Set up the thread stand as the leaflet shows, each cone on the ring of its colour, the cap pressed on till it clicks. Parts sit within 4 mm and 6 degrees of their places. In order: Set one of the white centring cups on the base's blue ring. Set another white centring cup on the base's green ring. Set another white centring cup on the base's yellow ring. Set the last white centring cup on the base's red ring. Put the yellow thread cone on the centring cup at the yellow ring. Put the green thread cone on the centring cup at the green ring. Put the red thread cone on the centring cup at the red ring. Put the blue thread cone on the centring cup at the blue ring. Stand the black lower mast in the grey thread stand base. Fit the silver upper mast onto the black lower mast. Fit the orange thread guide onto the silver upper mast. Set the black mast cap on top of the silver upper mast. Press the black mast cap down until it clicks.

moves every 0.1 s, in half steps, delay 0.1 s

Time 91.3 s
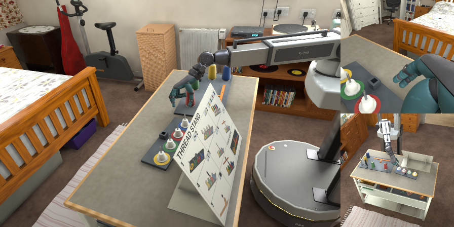C536 R504639464495583444400500509057t515511622i524584623m507584623r492531578l482532570e559599495

R539460591488508501500
R543476596490508501500
R544488600490506501500
R544496602488506501500
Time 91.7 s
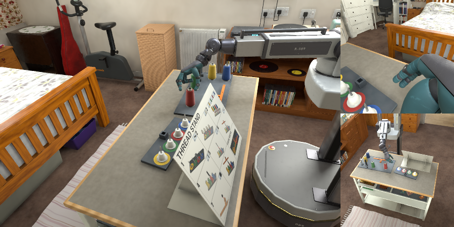C536 R513632484491577437401500514058t515511622i524584623m507584623r492531578l482532570e570596513

R544500602490506501500
R546502601490506501500
R544502602490506501500
R544502602490506503500
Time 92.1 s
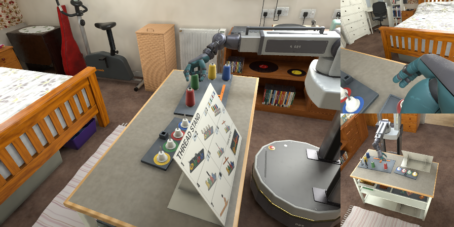C536 R522632503487572432402500519058t515511622i524584623m507584623r492531578l482532570e579598526

R544502602490506503500
R544502602490506501500
R544502602490506501500
R544502602490506503500
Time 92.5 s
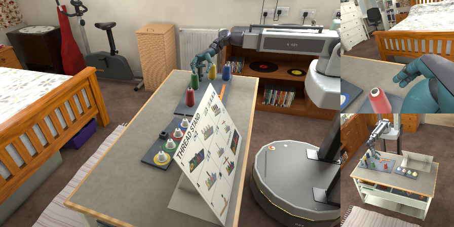C536 R531632525482567428403500523058t515511622i524584623m507584623r492531578l482532570e589601545

R546502599490506503500
R544502600490508503500
R544502600490508503500
R544504600490506503500
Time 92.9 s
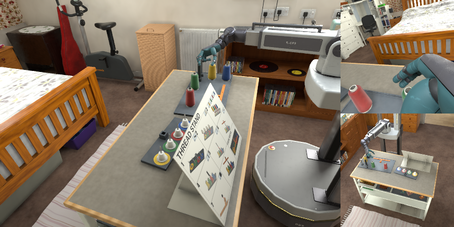C536 R541632547476560424404499529058t515511622i524584623m507584623r492531578l482532570e599603562

R544506600490506501500
R544514600490506501500
R543522598490506503500
R543532596490506503500
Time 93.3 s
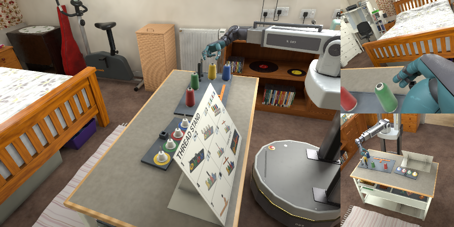C536 R551634568472554421406500534058t515511622i524584623m507584623r492531578l482532570e608607581

R541538590490506503500
R537542583492506502500
R530542573492506502500
R522534552494504502500
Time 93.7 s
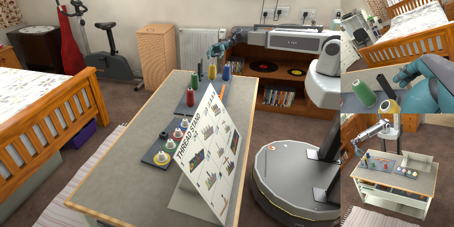C536 R560643589466546418408500539058t515511622i524584623m507584623r492531578l482532570e618619601

R513524534498502501500
R505512517500502500500
hold
R500500500500500500500
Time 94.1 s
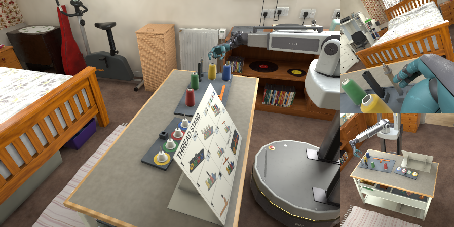C536 R562646594464545418408500540058t515511622i524584623m507584623r492531578l482532570e620622605

hold
R497502497
R490508480
R484516463
R479522454
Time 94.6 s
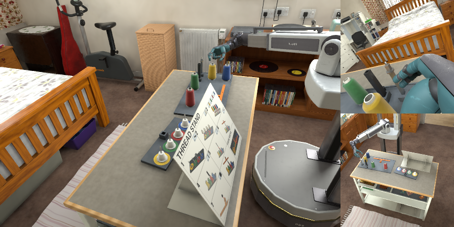C536 R561648589464545418408500540058t515511622i524584623m507584623r492531578l482532570e619623601

R479524454
R481520460
R486516471
R489514476
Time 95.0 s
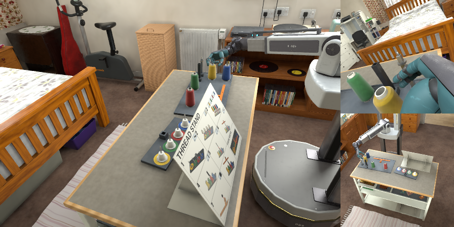C536 R557652581464545418408500540058t515511622i524584623m507584623r492531578l482532570e617626595

R490512480
R493506489
hold
hold
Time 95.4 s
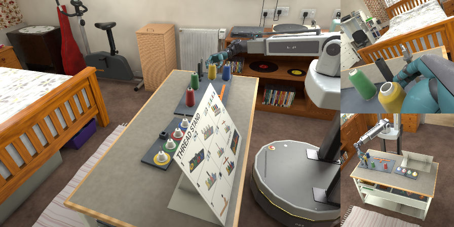C536 R556654578464545418408500540058t515511622i524584623m507584623r492531578l482532570e615628591

Rt500504500i500499500m500496500
Rt500507500i500495500m500493500
Rt500511500i500492500m500490500
Rt500509500i500491500m500494500
Ri500492500m500499500
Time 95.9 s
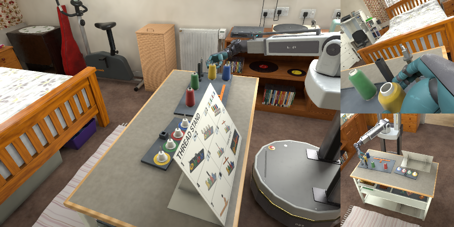C536 R556654578464545418408500540043t515519622i524578623m507576623r492531578l482532570e615628591

Rt500499499i500503500m499497499r500500499
Rt500507498i500501500m499492498r500499496l501499497
Rt501515495i499496499m499488496l502499496
R500496500t501516495m500490497r500499496
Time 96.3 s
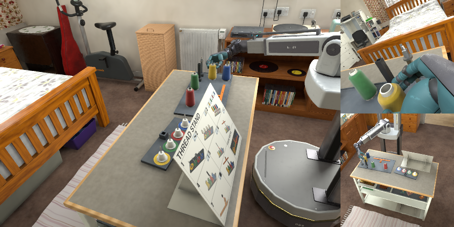C536 R556654578464545418408500540041t515520622i524577623m506575623r492531577l482532569e615628591

R500486500t501521494i499489498m500484496r500499496l502500496
R498472501t501520495i500491499r500499496l501499496
R498460501r500499496
R500458500r500499496l501499496
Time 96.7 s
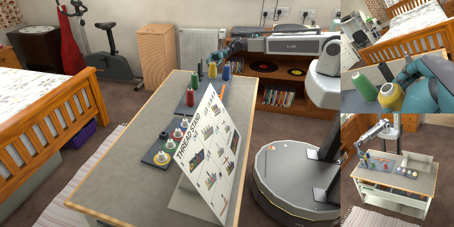C536 R556649578465545418408500540038t516521621i523573623m506574623r492530572l483531563e615625591

R500462500i499493499r500499496l501500496
R498476501
R498488501t501521494r500499496l500500498
hold
